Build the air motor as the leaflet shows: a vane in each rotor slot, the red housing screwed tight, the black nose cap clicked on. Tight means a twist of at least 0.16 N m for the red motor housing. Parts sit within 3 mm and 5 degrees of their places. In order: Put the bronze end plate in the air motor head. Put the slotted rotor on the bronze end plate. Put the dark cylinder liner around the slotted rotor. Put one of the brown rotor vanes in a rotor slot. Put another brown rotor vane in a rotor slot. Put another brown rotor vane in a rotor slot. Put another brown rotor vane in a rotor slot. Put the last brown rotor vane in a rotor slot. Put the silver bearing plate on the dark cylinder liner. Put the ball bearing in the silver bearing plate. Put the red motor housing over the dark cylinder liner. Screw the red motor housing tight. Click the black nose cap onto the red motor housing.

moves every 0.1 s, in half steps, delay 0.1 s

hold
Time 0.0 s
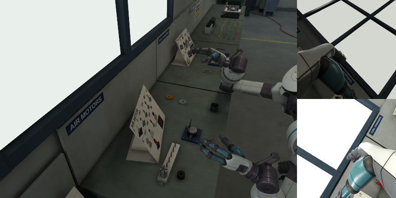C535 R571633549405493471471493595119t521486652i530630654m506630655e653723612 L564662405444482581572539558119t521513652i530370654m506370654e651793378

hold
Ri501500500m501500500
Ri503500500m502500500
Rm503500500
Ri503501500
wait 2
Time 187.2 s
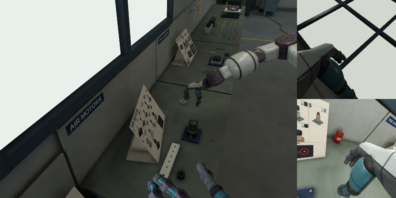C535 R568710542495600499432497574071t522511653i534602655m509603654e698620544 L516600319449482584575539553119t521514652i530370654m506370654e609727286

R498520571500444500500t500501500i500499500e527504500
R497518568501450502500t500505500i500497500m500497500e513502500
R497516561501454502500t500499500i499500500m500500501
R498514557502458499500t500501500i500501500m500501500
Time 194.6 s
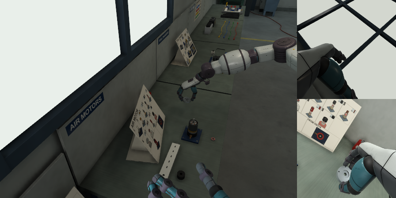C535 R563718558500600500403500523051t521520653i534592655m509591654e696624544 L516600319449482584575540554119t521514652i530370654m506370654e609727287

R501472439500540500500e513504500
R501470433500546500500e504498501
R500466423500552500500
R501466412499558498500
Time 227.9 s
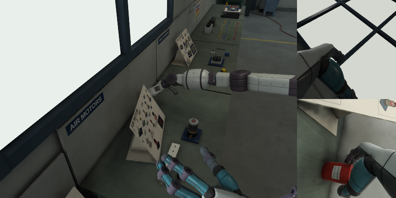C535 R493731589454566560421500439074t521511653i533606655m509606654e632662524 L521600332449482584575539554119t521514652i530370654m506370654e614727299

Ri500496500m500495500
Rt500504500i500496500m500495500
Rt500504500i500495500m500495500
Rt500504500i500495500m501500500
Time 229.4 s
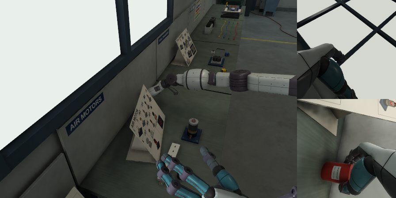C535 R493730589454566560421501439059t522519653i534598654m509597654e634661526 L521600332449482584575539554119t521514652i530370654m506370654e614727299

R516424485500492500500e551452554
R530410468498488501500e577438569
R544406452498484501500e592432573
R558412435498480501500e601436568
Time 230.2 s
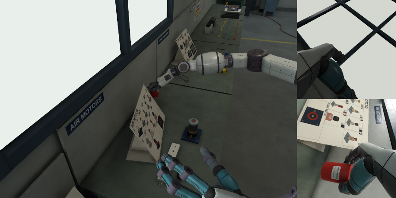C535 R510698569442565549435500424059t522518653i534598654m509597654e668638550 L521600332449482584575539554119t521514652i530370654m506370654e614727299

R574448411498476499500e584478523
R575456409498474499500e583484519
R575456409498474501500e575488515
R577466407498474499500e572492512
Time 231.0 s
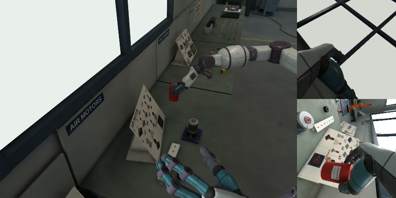C535 R542682531429565528464501407059t522518653i534598654m509597654e700632556 L521599332449482584575540554119t521514652i530370654m506370654e614727299

R578492404498476499500e554498501
R577500407500478500500e552498499
R575516409500480500500e549504498
R562532421498484501500e537508498
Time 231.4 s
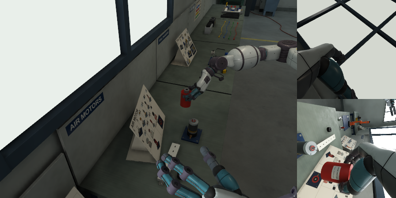C535 R558682512426565517479501402059t522518653i534598654m509597654e711632557 L521600332449482584575539554119t521514652i530370654m506370654e614727299

R546542438498486501500
R529556464499490498500
R512550484499494498500
R503532497
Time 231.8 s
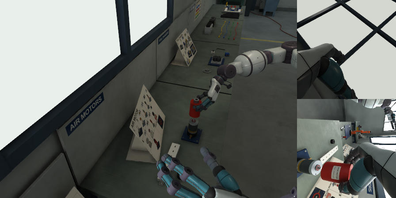C535 R567691501425565511487501401059t522518653i534598654m509597654e714635556 L521599332449482584575539554119t521514652i530370654m506370654e614727299

hold
hold
hold
hold
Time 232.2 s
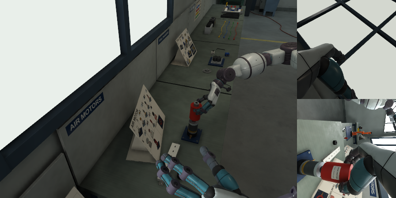C535 R568693501425566510487500401059t522518653i534598654m509597654e714635556 L521599332449482584575540554119t521514652i530370654m506370654e614727299

hold
R498500499
R495502497
R495504497
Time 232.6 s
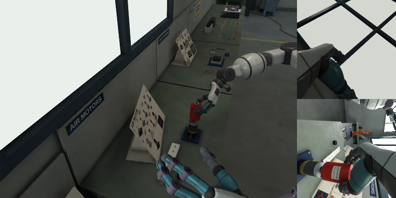C535 R567694500425566510487500401059t522518653i534598654m509597654e713635556 L521599332449482584575539554119t521514652i530370654m506370654e614727299

R495504497
R495504497
R498506499
R500508500
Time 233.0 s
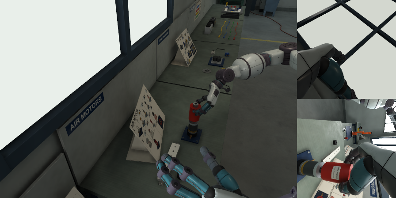C535 R566695500425566510487500401059t522518653i534598654m509597654e712636556 L521599332449482584575539554119t521514652i530370654m506370654e614727299

R502508501
R502508499
R502508499
R500508500
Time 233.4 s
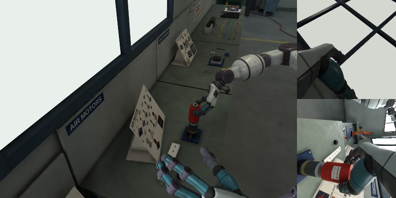C535 R566697500425566510487500401059t522518653i534598654m509597654e712636556 L521599332449482584575539554119t521514652i530370654m506370654e614727299

R500510500
R500510500
R502508499
R502506499
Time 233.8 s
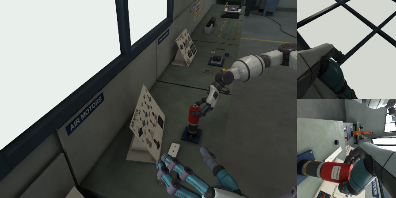C535 R566699500425566510487500401059t522518653i534598654m509597654e712637556 L521600332449482584575539554119t521514652i530370654m506370654e614727299

R499506498
R499506498
R500504500
R502506499
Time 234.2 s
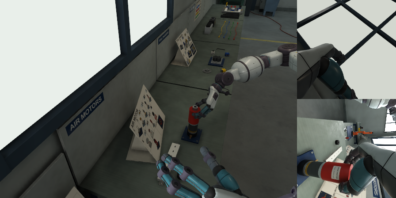C535 R566700500425566510487500401059t522519653i534598654m509597654e711638556 L521599332449482584575539554119t521514652i530370654m506370654e614727299

R500510500
R500510500
R501514502
R500512500e494496500
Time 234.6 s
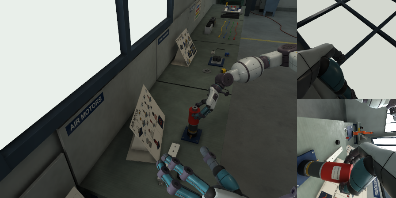C535 R566702500425566510487500401059t522519653i534598654m509597654e711638556 L521600332449482584575539554119t521514652i530370654m506370654e614727299

R500510500
R500508500
R502512499
R500510500
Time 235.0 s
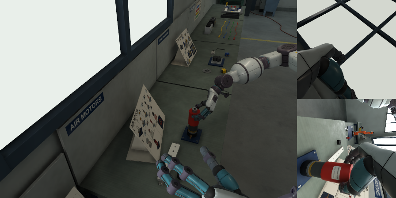C535 R566705500425566510487500401059t522518653i534598654m509597655e711638556 L521600332449482584575539554119t521514652i530370654m506370654e614727299

R500510500
R500510500
R500512500
R500510500
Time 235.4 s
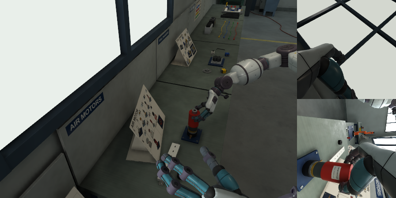C535 R566707500425566510487500401059t522518653i534598654m509597655e710639556 L521600332449482584575539554119t521514652i530370654m506370654e614727299

R502510499
R502510499
R499512498
R499512498
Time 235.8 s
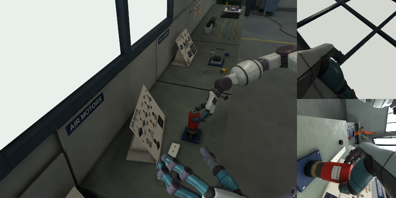C535 R566710500425566510487500401059t522518653i534598654m509597655e710640556 L521599332449482584575539554119t521514652i530370654m506370654e614727299

R500512500
R500510500
R500510500
R500510500
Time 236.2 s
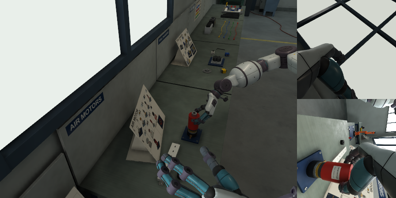C535 R566712500425566510487500401059t522518653i534598654m509597655e709641556 L521599332449482584575539554119t521514652i530370654m506370654e614727299

R500512500
R500512500
R500512500
R500510500
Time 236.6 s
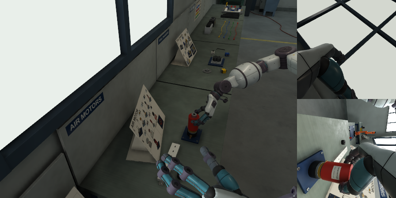C535 R566715500425566510487500401059t522518653i534598654m509597655e709642556 L521599332449482584575539554119t521514652i530370654m506370654e614727299

R499510498
R499510498
R500512500
R498512501
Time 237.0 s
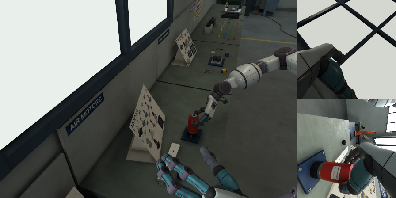C535 R566717500425566510487500401059t522518653i534598654m509597654e709643556 L521599332449482584575539554119t521514652i530370654m506370654e614727299

R500510500
R500510500
R499508498
R500498500
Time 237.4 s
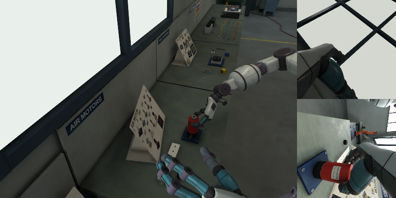C535 R566720500425566510487500401058t522518653i534598654m509597654e708644556 L521599332449482584575540554119t521514652i530370654m506370654e614727299

hold
hold
hold
hold
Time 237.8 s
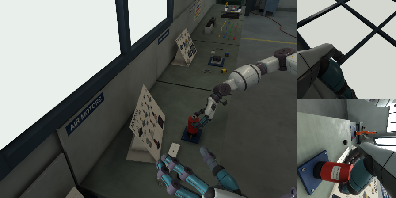C535 R567719500425566510487500401058t522518653i534598654m509597654e709644556 L521599332449482584575539554119t521514652i530370654m506370654e614727299

hold
R498500499500508500500
R497500497502514499500
R497498497502518499500
R497498497500520500500
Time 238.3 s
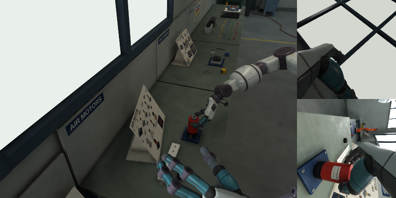C535 R566720500427566517479501402058t523518653i534598654m509597654e708641556 L521599332449482584575540554119t521514652i530370654m506370654e614727299

R498500494498518501500
R498498494498518501500
R498498494500518500500
R498498494501518502500e507528496
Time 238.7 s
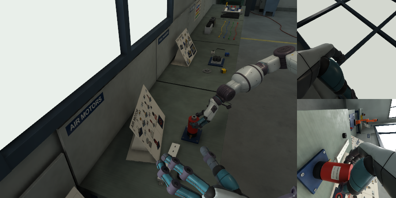C535 R566720500430566526466501406058t522518653i534597654m510597654e708643556 L521599332449482584575540554119t521514652i530370654m506370654e614727299

R498498494501518502500
R498498494500518500500
R498498494500518500500e501526496
R498498494501518502500
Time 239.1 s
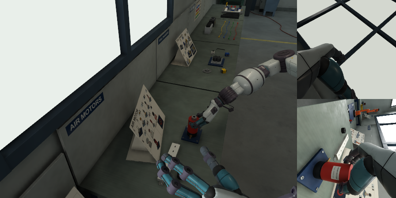C535 R566720500434566535454501411058t522518653i534597654m510597654e709648555 L521599332449482584575540554119t521514652i530370654m506370654e614727299

R496500493501528502500e492534494
R493500492500546500500
R491498490498560501500
R489498491499568502500
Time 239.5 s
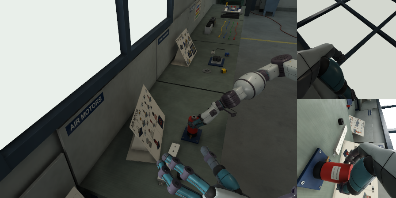C535 R566720499447566553430501428059t522518653i534597654m509596654e704658553 L521599332449482584575540554119t521514652i530370654m506370654e614727299

R487498491501574502500
R487498491502578501500e393584461
R486498494502578501500e381578451
R486498496502578501500e379574442
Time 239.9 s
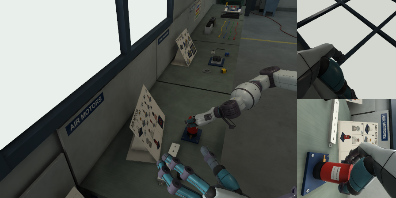C535 R565720499480566572404500473058t522517653i534596654m510596654e685674545 L521599332449482584575540554119t521514652i530370654m506370654e614727299

R486498496502572501500i497488499m499488497e388566439
R491498497502550501500
R495496497502528499500
R498496499502516499500
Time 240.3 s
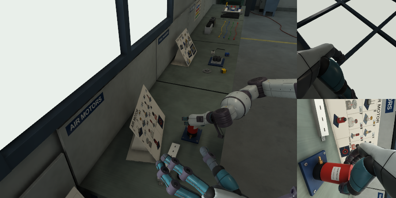C535 R565720499508566575401500510059t521517653i533596655m509596655e669684535 L521600332449482584575539554119t521514652i530370654m506370654e614727299

R498496499502514499500
R498496499502514499500
R498496499502514499500
hold
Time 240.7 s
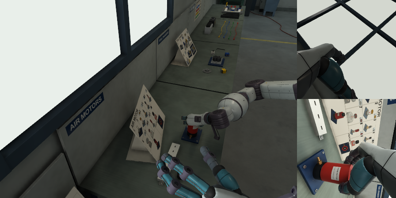C535 R565720499515566574402500520059t521517653i533596655m509596655e665686533 L521599332449482584575539554119t521513652i530370654m506370654e614727299

R499496498
hold
hold
R499498498500500500500
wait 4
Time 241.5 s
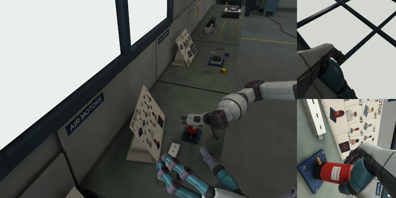C535 R565720499516566574402500521059t521517653i533597655m509596655e665686532 L521599332449482584575540554119t521514652i530370654m506370654e614727299

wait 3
R500500500t503527495i499489498m500489497
Rt501512499i500495499m500495499
Rt500499500i500501500m500501500
hold
hold
Rt500501500i500501500m500501500
Rt500499500i500502500m500502500
Rt500495500i500507500m500506500
Rt500492500i500508500m500509500
Ri500508500m500508500
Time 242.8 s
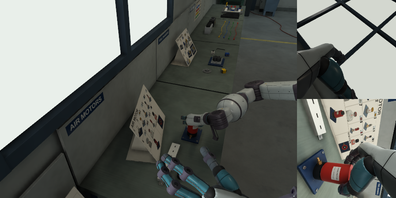C535 R565720499516566574402500521073t521510653i533604655m509603655e665686532 L521600332449482584575539554119t521514652i530370654m506370654e614727299

Rt500497500
hold
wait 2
R504496499494476502500t500503500i500499500m500497500
R506494500488452501500t500504500i500497500
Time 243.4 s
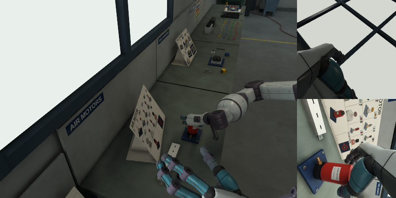C535 R565720499515566574402500519080t521507653i533608655m509608655e667686534 L521600332449482584575539554119t521514652i530370654m506370654e614727299

R512494505484434501500
R512496507479426498500t500503500i500500499e624422568
R512498507477420494500t501509500i500497500m500495499e625406563
R510496507479420492500t500501500i500499500m500500499e609402553
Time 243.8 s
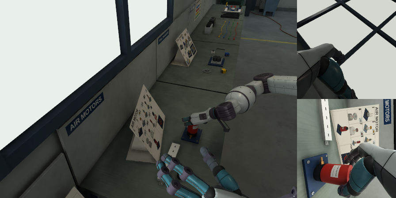C535 R565719499483574565404502473073t521512653i533606654m509605655e689672547 L521599332449482584575540554119t521514652i530370654m506370654e614727299

R509498508481428491500t500498500m500501500
R504496507481438491500
R502494508483444491500
R501496510487450491500
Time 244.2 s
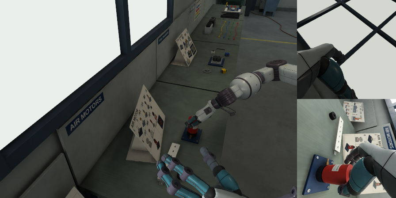C535 R566719499461582542428502430073t521512653i533605655m509605654e701656553 L521599332449482584575539554119t521514652i530370654m506370654e614727299

R501498510489452491500
R500498506490454488500
R498498507492452488500
R498498507494448485500
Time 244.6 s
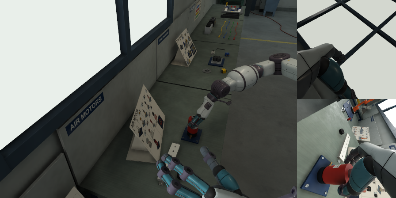C535 R566719499456587523456501410073t521511653i533605655m509605655e700651554 L521599332449482584575539554119t521514652i530370654m506370654e614727299

R498498507493444483500
R495496506496438480500
R495496504498428480500
R493498504501422477500
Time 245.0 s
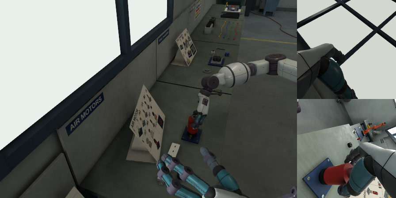C535 R566719500461592502497501400073t521511653i533605655m509605655e688653552 L521599332449482584575540554119t521514652i530370654m506370654e614727299

R492498502503420476500
R492498500508420477500
R494498500512420478500
R496498499517422478500e382482460
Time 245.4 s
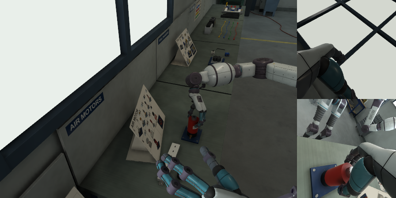C535 R565718500478597487552500415073t521511653i533605655m509605655e665656545 L521600332449482584575539554119t521514652i530370654m506370654e614727299

R495496497520422482500
R495496497520424484500e403466460
R495498497521426487500e415444465
R497496497520434490500e429426473
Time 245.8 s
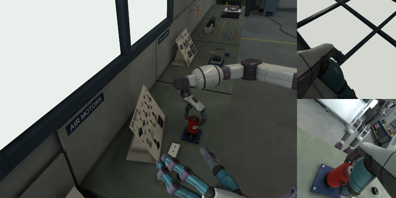C535 R565718500495599491589501455073t521511653i533605655m509605655e646648538 L521600332449482584575539554119t521514652i530370654m506370654e614727299

R499496498519442492500e443424477
R501500498513464494500
R500496500506484498500e485476492
R501500502
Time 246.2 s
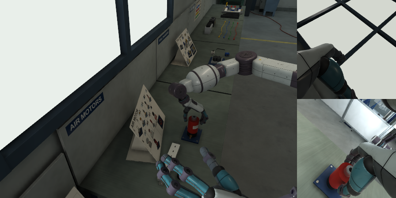C535 R565718499500600500599500487073t521511653i533605655m509605655e638638534 L521600331449482584575539554119t521514652i530370654m506370654e614727299

hold
hold
hold
Rt500503500i500498500m500497500
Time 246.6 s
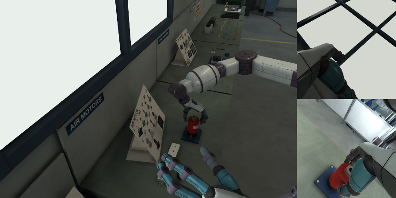C535 R565718500500600500599500488073t521511653i533605655m509605655e638638534 L521600332449482584575539554119t521514652i530370654m506370654e614727299

Rt500506500i500494500m500494500e498490501
R500502500t500509500i500491500m500491500
Rt500510500i500490500m500495500
R500500500t500499500i501500500m500495500
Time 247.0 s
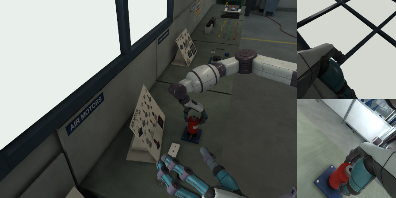C535 R565718500500600500599500488061t522517653i533598655m509598655e638637534 L521599332449482584575539554119t521514652i530370654m506370654e614727299

Rt500506499i500497499m500497499
Rt501517498i499492499m500492498
Rt502527495i499487498m499488497
Ri499487498
Rt502528495i499485498m499485497
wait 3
R500500500500526500500e507498504
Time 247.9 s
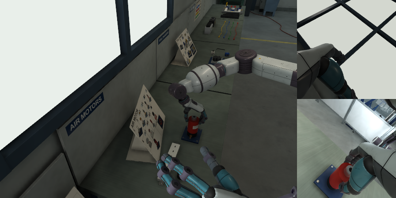C535 R565718500500600500599500488057t521519653i534597654m509596655e638637534 L521599332449482584575539554119t521514652i530370654m506370654e614727299

R500500500500552500500
R500500500500580500500
R500500500499600502500e556514534
R502500501499610502500
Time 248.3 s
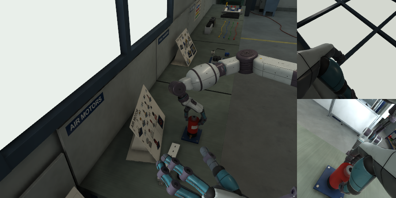C535 R565718500500600501585500448057t522519653i534597654m509596655e644639538 L521600332449482584575539554119t521514652i530370654m506370654e614727299

R502500501497610503500e586506545
R502500499497610503500
R502500499497612503500e607498546
R502500499497612503500
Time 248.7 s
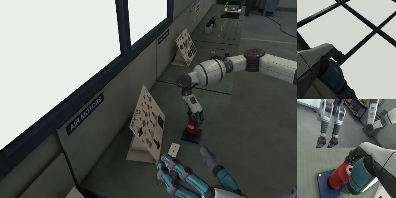C535 R565718500501600502523501403057t521518653i534596654m509596655e662639547 L521599332449482584575540554119t521514652i530370654m506370654e614727299

R502500499497608503500e608486535
R502500499497596505500t502527495m500487497
R501500498497584505500
R501500498499576504500e561476515
